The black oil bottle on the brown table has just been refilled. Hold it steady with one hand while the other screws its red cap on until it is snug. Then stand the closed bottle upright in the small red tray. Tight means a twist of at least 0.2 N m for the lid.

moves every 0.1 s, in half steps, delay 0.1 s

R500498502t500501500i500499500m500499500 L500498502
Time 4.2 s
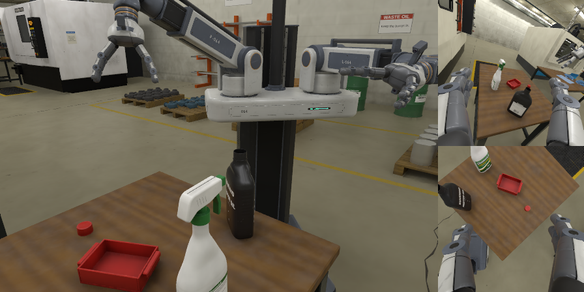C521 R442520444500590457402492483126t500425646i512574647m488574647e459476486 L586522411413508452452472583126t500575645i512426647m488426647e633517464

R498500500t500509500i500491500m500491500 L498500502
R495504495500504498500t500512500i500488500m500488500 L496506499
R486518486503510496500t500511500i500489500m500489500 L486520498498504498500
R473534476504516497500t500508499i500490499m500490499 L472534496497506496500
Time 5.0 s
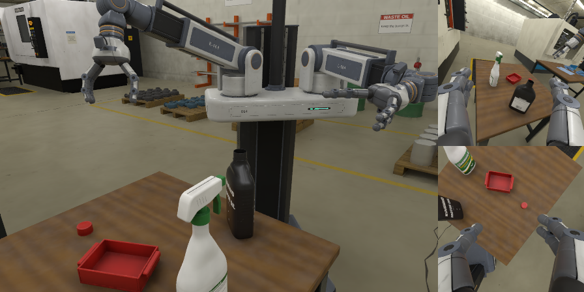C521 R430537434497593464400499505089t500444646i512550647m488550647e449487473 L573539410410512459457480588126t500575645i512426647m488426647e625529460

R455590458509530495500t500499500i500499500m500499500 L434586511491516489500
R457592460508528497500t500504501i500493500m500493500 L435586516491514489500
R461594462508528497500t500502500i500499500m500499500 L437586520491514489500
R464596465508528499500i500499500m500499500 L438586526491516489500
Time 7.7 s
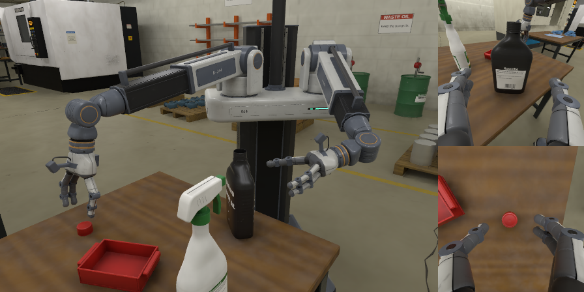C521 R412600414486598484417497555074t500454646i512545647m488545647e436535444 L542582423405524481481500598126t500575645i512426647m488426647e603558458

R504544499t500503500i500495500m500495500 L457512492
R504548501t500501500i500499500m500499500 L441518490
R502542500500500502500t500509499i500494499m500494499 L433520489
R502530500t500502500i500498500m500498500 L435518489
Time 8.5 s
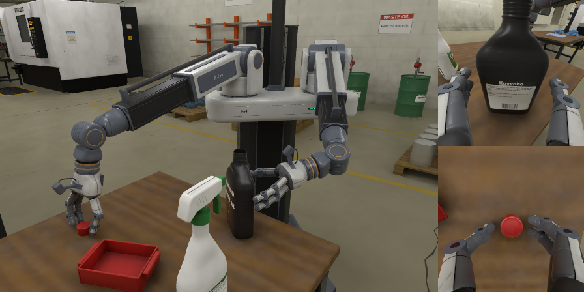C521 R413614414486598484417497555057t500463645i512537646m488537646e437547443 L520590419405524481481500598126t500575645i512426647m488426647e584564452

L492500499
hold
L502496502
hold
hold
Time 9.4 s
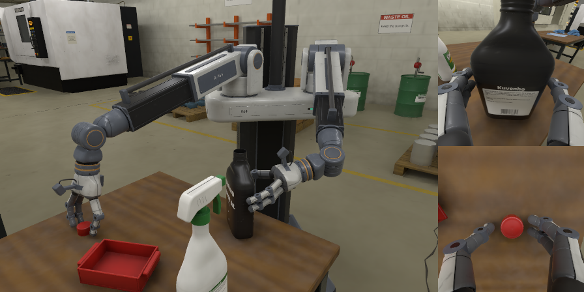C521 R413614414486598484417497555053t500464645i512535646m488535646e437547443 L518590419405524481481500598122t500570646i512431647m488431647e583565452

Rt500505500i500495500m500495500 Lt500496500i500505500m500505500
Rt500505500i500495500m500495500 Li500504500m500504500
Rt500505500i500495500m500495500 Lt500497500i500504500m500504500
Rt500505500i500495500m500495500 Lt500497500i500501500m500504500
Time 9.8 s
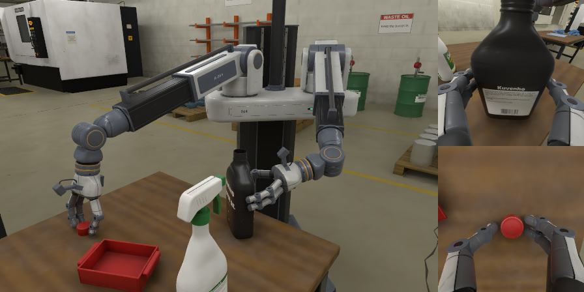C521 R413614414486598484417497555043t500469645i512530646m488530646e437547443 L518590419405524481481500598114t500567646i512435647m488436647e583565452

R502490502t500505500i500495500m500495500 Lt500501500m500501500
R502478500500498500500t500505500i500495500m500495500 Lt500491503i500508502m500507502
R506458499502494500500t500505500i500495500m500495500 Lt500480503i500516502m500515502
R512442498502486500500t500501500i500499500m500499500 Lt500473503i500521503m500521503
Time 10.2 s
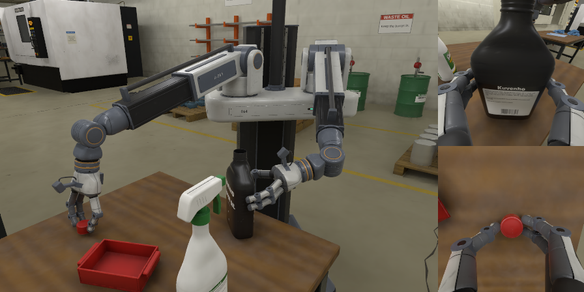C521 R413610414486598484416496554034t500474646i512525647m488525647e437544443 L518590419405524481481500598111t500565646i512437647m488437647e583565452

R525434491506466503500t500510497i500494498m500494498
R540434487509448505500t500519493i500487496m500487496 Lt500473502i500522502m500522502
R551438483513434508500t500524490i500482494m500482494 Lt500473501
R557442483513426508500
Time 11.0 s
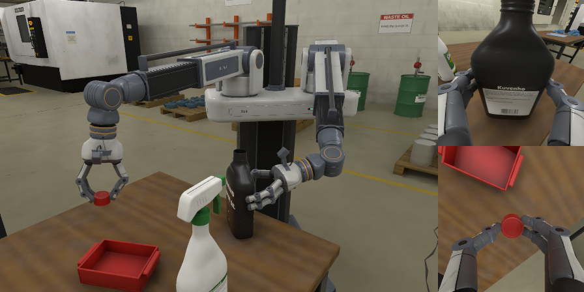C521 R432587408488599489406486470030t500477645i512524646m488524646e451525437 L518590419405524481481500598109t500564646i512438647m488438647e583565452

R561444494513422506500
R563446498514420504500
R563446500514420504500
R563448500514422504500
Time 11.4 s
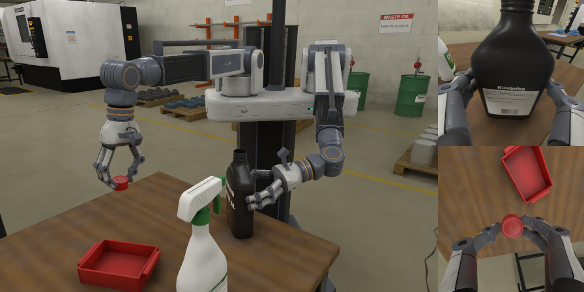C521 R446575407490599493440488421030t500477645i512524646m488524646e462515434 L518590419405524481481500598109t500564646i512438647m488438647e583565452

R562448504514422504500
R562448506514422502500
R563448508514422502500
R561448510514420502500
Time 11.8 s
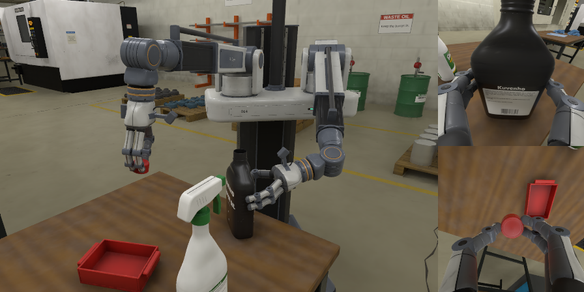C521 R461563408490599498501498400030t500477645i512524646m488524646e476504433 L518590419405524481481500598109t500564646i512438647m488438647e583565452

R561450514512420500500
R560452516512422500500
R560450518514422500500
R560450518514420500500
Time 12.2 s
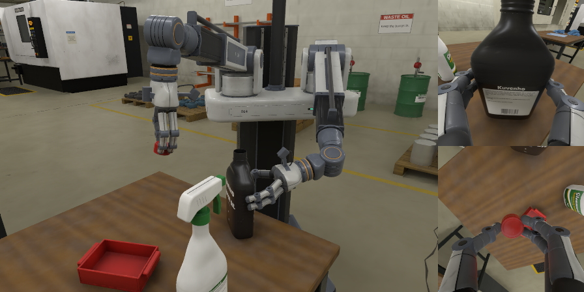C521 R472554411490599500551506414030t500477645i512524646m488524646e484498434 L518590419405524481481500598109t500564646i512438647m488438647e583565452

R560456520514420498500
R558460522514422498500
R558472516514422498500
R561486508513422496500
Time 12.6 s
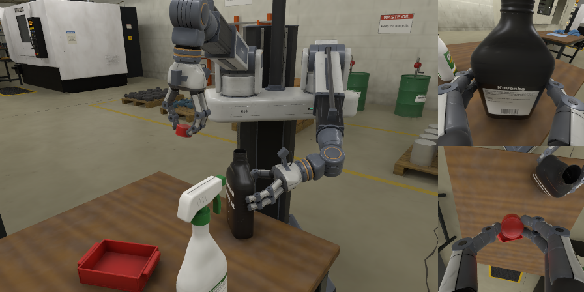C521 R484545415489599505590512458030t500477645i512524646m488524646e495490436 L518590419405524481481500598109t500564646i512438647m488438647e583565452

R562500502515422496500
R561506500515422496500
R563508500515422496500
R562510502515422494500
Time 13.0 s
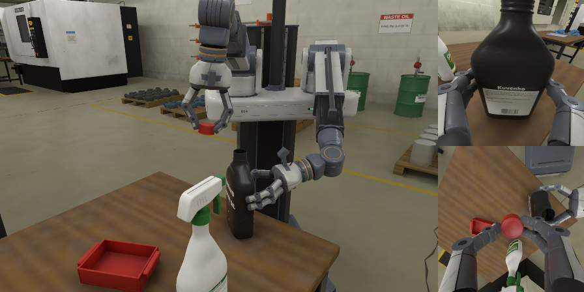C521 R498546415487599509598511516030t500477645i512524646m488524646e506490435 L518590419405524481481500598109t500564646i512438647m488438647e583565452

R562510504515422494500
R560510506515422494500
R554508507513428494500
R546506506511440495500
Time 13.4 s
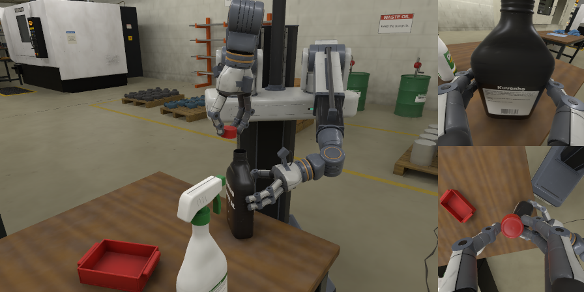C521 R512549416485598512569502573030t500477645i512524646m488524646e520493434 L518590419405524481481500598109t500564646i512438647m488438647e583565452

R531502506508460497500
R518500504504478499500
R508500503502490498500
hold
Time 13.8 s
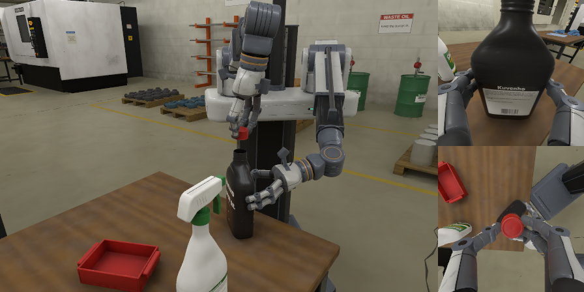C521 R517549417484598513552497585030t500477645i512524646m488524646e525494434 L518590419405524481481500598109t500564646i512438647m488438647e583565452

hold
hold
hold
R499506504492500497500
R501516508487500494500
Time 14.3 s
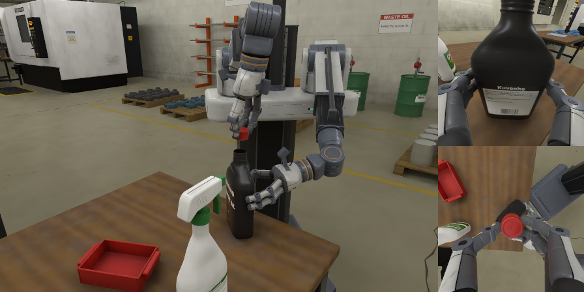C521 R516550417485598511552498585030t500477645i512524646m488524646e524494435 L518590419405524481481500598109t500564646i512438647m488438647e583565452

R500522512482500496500
R501524510478500499500
R501524510480500501500
R501520506484500502500
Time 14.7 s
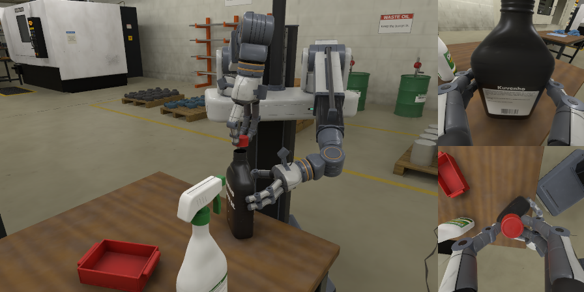C521 R517555418487599499552508585030t500477645i512524646m488524646e523498443 L518590419405524481481500598109t500564646i512438647m488438647e583565452

R502512502
R500506500
R501502494
R499500490
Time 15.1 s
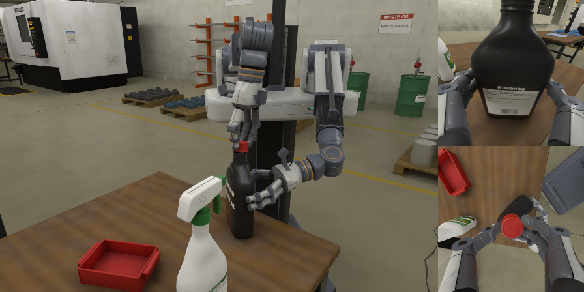C521 R517558418486599494552513584030t500477645i512524646m488524646e524501447 L518590419405524481481500598109t500564646i512438647m488438647e583565452

R499498490510500499500
R499498492520500499500
R501500492527500498500
R501502496525500497500
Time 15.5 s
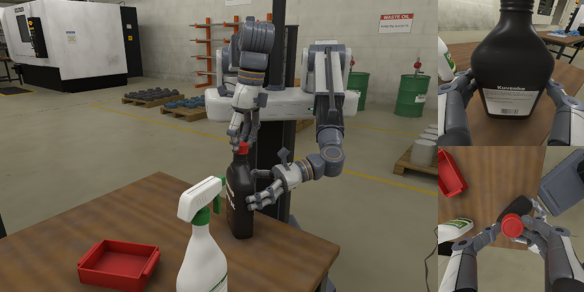C521 R517559416487599507552501585030t500477645i512524646m488524646e523501438 L518590419405524481480500598109t500564646i512437647m488438647e583565452

R500508500516500498500
R501512504
R501512504
R502510502t500521492i500481493m500480493
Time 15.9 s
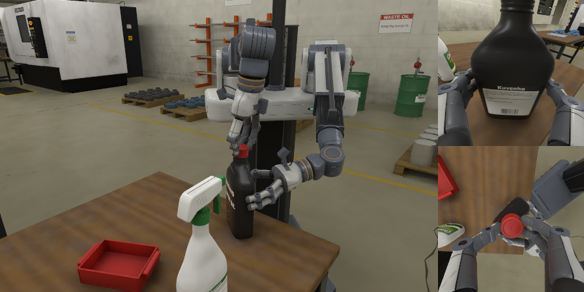C521 R517561417487598514552495585030t500477645i512524646m488524646e523503434 L518590419405524481481500598109t500564646i512437647m488438647e583565452

R500506502
R500504502
hold
hold
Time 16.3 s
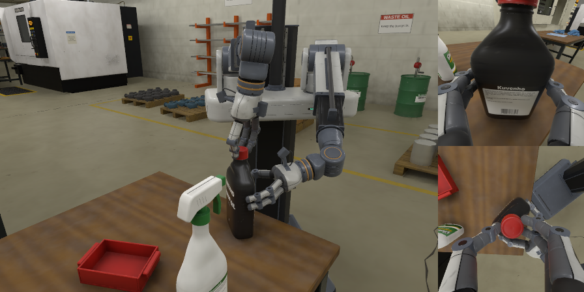C521 R516562417487598514552495585030t500477645i512524646m488524646e523504434 L518590419405524481481500598109t500564646i512437647m488438647e583565452

R502502500500520500500
R500502500500540500500
R498502500500560500500
R498502500500572500500
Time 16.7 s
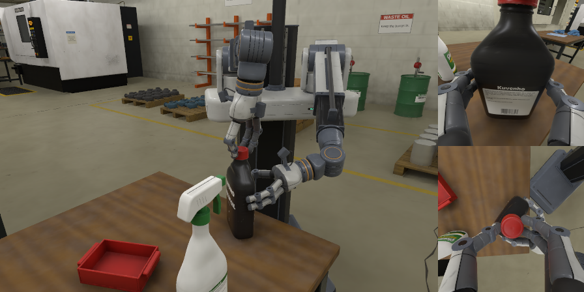C521 R516562417491598516572495569030t500477645i512524646m488524646e521504432 L519590419405524481481500598109t500564646i512437647m488438647e583565452

R498502500502578500500
R498502502502580500500
R498502502500580500500
R498502502500580500500
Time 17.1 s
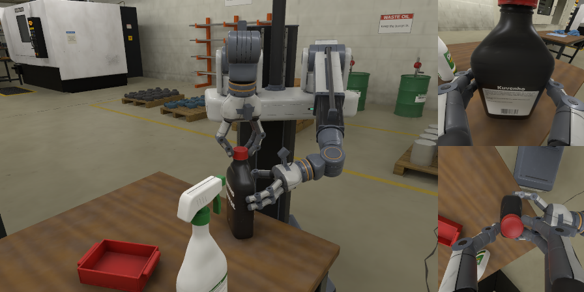C521 R516563417501598518598496518030t500477645i512524646m488524646e516504431 L518590419405524481481500598109t500564646i512437647m488438647e583565452

R498500502500582498500
R498502502500582498500
R500502502500580500500
R499502504500580500500
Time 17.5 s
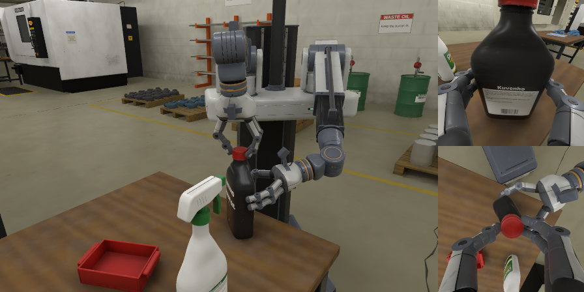C521 R516563417510598515594495467030t500477645i512524646m488524646e512504433 L518590419405524481481500598109t500564646i512437647m488438647e583565452

R499502504500580498500
R500502502500580498500
R499502504500580500500
R501502504500580500500
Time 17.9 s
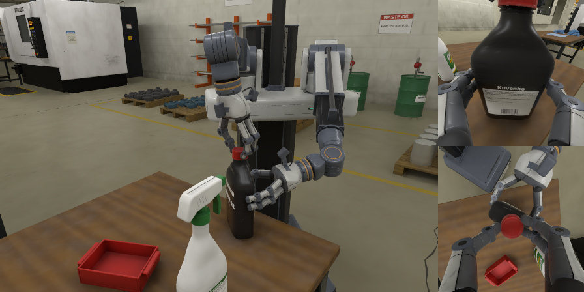C521 R516563418517598507560495420030t500477645i512524646m488523646e508504438 L518590419405524481481500598109t500564646i512437647m488438647e583565452

R501502504500580500500
R501502504500580498500
R502502502500580498500
R502502502500580500500
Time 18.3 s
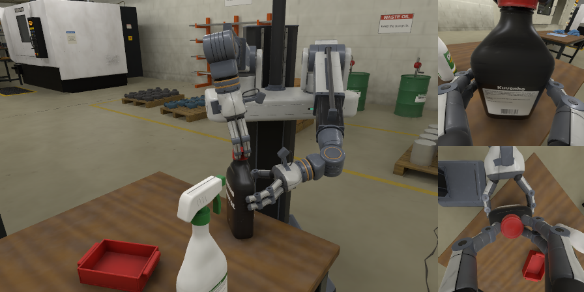C521 R516563418518598497506496400030t500477645i512524646m488523646e508505444 L518590419405524481481500598109t500564646i512437647m488438647e583565452

R504502503498582500500
R504502503498582500500
R502502502500580500500
R504502503500580500500
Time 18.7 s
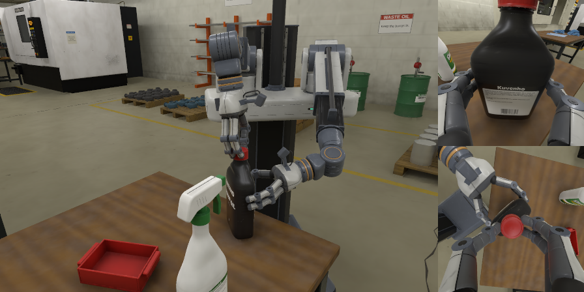C521 R516563418512598486444495418030t500477645i512523646m488523646e511505452 L518590419405524481481500598109t500564646i512437647m488438647e583565452

R504502503500580500500
R504502503500580500500
R504502501500580500500
R502502500500580500500
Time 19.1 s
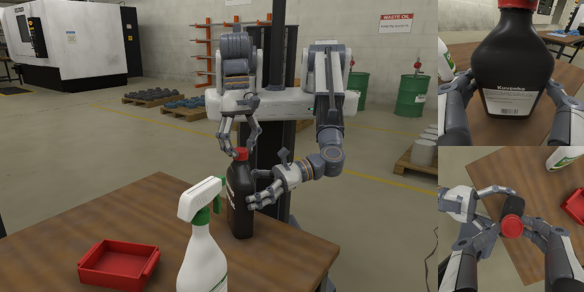C521 R517563418504598482410496456030t500477645i512524646m488523646e515505454 L518590419405524481481500598109t500564646i512437647m488438647e583565452

R502502500500580500500
R502502500500580502500
R504502501500580502500
R502502500500580500500
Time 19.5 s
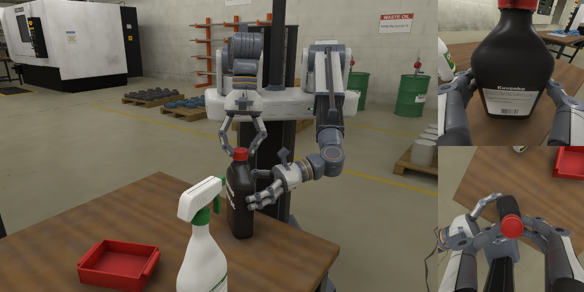C521 R517563418493598483401495513030t500477645i512523646m488523646e520505454 L518590419405524481481500598109t500564646i512437647m488438647e583565452

R502502498500574500500
R502502498500568500500
R502502500500556502500
R502502500500542502500
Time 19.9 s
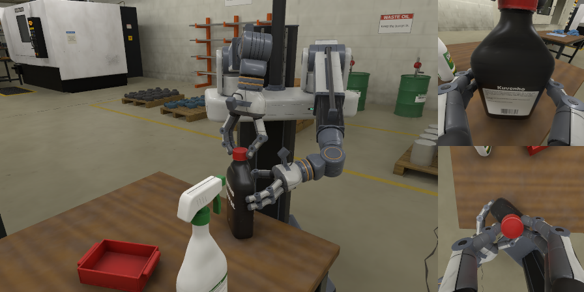C521 R517563417485598489422495562030t500477645i512523646m488524646e525505449 L518590419405524482481500598109t500564646i512437647m488438647e583565452

R500502500500524500500
R500502500500512500500
hold
hold
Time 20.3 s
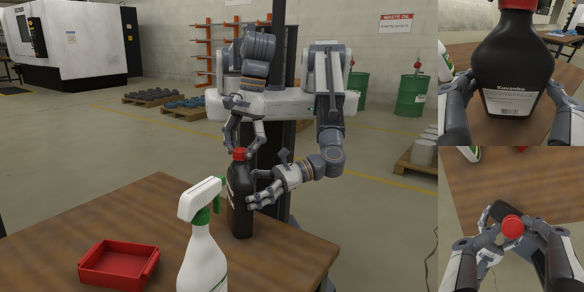C521 R517563417484598490428495569030t500477645i512523646m488525646e525505448 L518590419404524483483500598109t500564646i512437647m488438647e583565451

Lt500480502i500516502m500516502
Lt500493501i500505501m500505501
Lt500501500i500499500m500499500
Lt500502500i500498500m500498500
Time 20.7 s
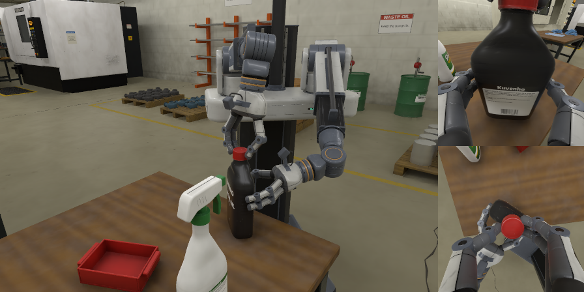C521 R517563417484598490428495569030t500477645i512523646m488525646e525505448 L518590419404524483483500598111t500565645i512437647m488437647e583565451

Lt500503500i500497500m500497500
Lt500503500i500496500m500496500
Lt500507500i500492500m500492500
hold
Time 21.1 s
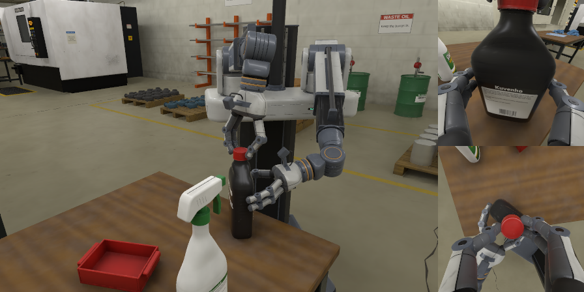C521 R517563417484598491429495570030t500477645i512523646m488524646e525505448 L518590419405524482481500598120t500569645i512432647m488432647e583565452

Lt500505500
Lt500502500i500499500m500499500
hold
hold
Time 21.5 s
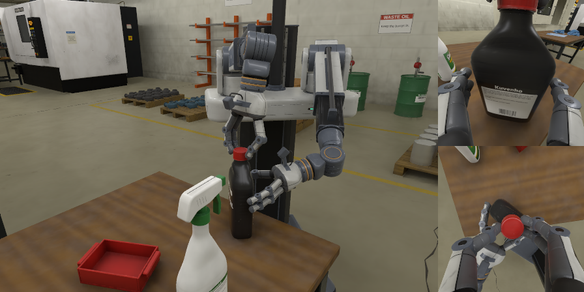C521 R517563417484598491429495570030t500477645i512523646m488524646e525505448 L518590419405524481481500598126t500576645i512426647m488426647e583565452

hold
L506496503
L514494504
L531488506
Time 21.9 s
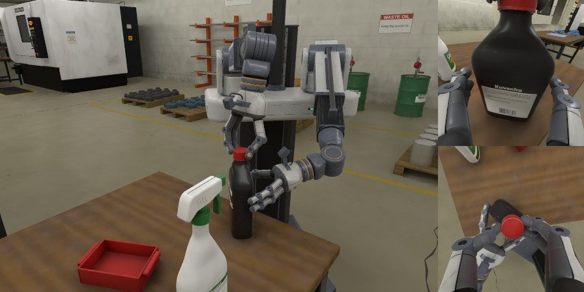C521 R517563417484598491429495570030t500477645i512523646m488524646e525505448 L519590419405524481481500598126t500576645i512426647m488426647e583564452

L551482509
R500496502 L569476513
R500490502 L578474517
R498474500500500500500 L572476518
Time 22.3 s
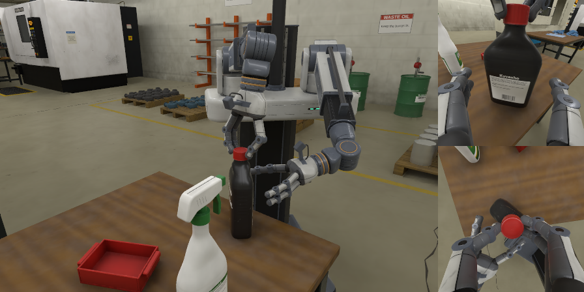C521 R517563417484598491429495570030t500477645i512523646m488524646e525505448 L531586421405524481480500598126t500576645i512426647m488426647e592561455

R494456499500498500500 L558480516
R485444494500492500500 L539486511
R473438488500484500500 L522492505
R459446478500476502500 L508494503
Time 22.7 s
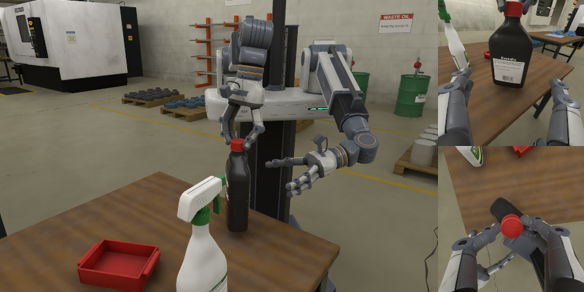C521 R514553415485598490425495566030t500476645i512523646m488523646e522497447 L543583424405524481481500598126t500576645i512426647m488426647e603558458

R443460470498470502500
R434474467498464500500
R432482465500462500500
R432488465500462502500
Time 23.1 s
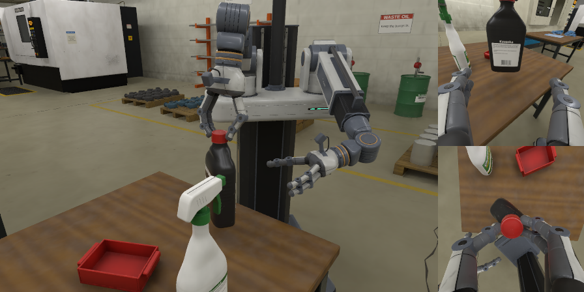C521 R502548409488598487412496548030t500476645i512523646m488523646e513493443 L543583424405524481481500598126t500576645i512426647m488426647e603558458

R432490465498462502500
R430490464498462502500 L502498502
R430490464500462502500
R432490465500462502500
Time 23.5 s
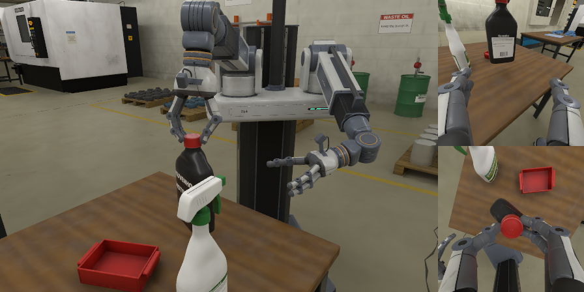C521 R486548399492598484402495518030t500476645i512523646m488523646e495492434 L543583424405524481481500598126t500576645i512426647m488426647e603558458

R432490465498462502500
R432490465498462502500
R430490464498462500500
R430490466500462500500
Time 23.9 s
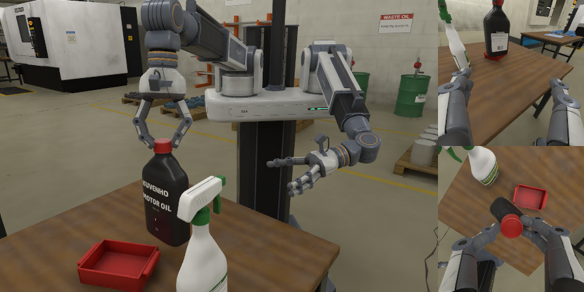C521 R473548392496598482400495493030t500476645i512523646m488523646e484492428 L543583424405524481481500598126t500576645i512426647m488426647e603558458

R432488467500462502500
R432488465498462502500
R436488465498462502500
R443490472498468502500
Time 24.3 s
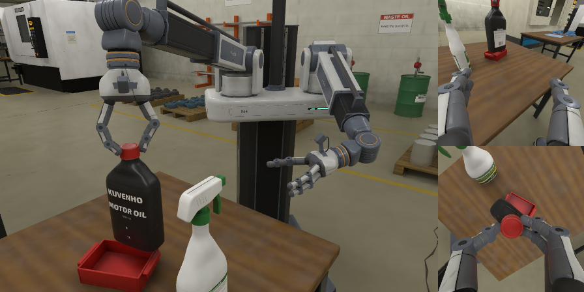C521 R456547382502598482408495462030t500476645i512523646m488523646e464490417 L543583424405524481481500598126t500576645i512426647m488426647e603558458

R456490480498476502500
R473490488500484502500
R487490494500492500500
R494492499
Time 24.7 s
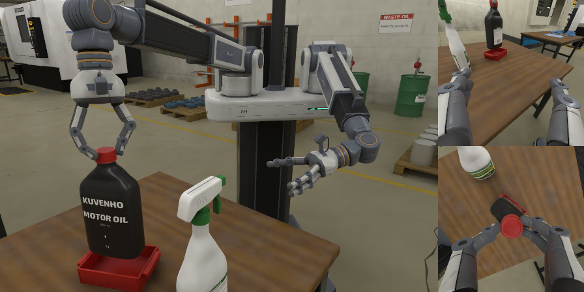C521 R449547378504598482413494450030t500476645i512523646m488523646e457490413 L543583424405524481481500598126t500576645i512426647m488426647e603558458

hold
hold
hold
hold
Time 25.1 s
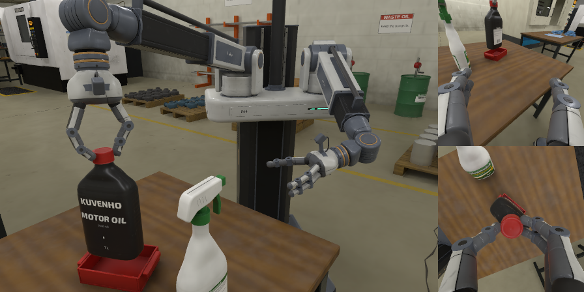C521 R448547378504598482414495450030t500476645i512523646m488523646e456490413 L543583424405524481481500598126t500576645i512426647m488426647e603558458

R503490504
hold
hold
hold
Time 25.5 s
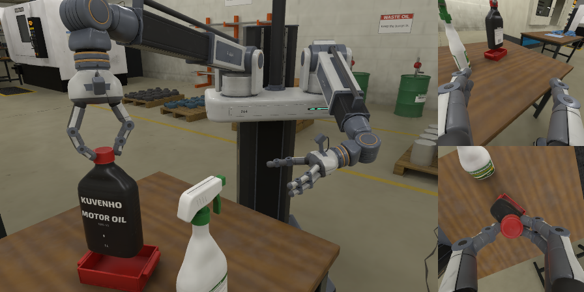C521 R449547378504598482414495450030t500476645i512523646m488523646e456490413 L543583424405524481481500598126t500576645i512426647m488426647e603558458

hold
hold
hold
hold
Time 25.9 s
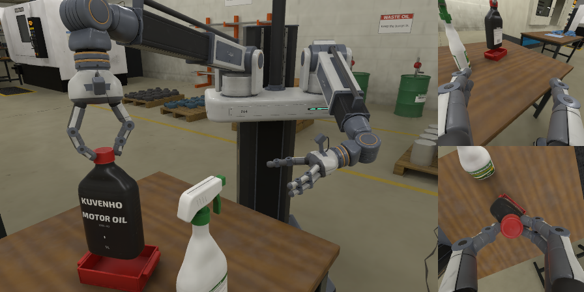C521 R449547378504598482414495450030t500476645i512523646m488523646e456490413 L543583424405524481481500598126t500576645i512426647m488426647e603558458

hold
R504492503500498500500
R504496503500496500500
R504506503500496500500
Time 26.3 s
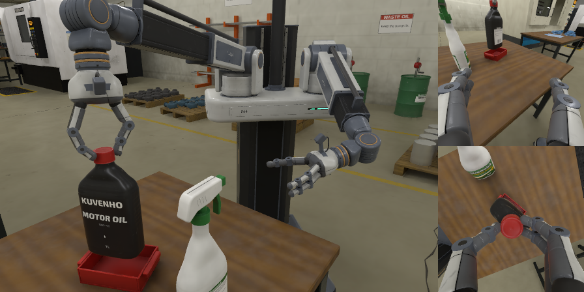C521 R449547378505598482414495449030t500476645i512523646m488523646e456490413 L543583424405524481481500598126t500576645i512426647m488426647e603558458

R504516503502496500500
R504526503502496500500
R504532503500496500500
R502534502
